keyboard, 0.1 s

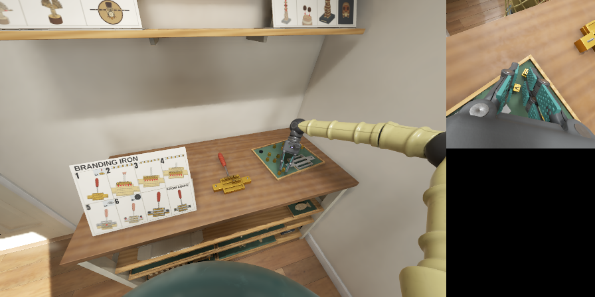R 342 611 573, -25 84 -47, -88 1 48, 19. Base. Camera 663, 0 64 77, 100 0 0

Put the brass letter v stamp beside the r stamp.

> f1 w1
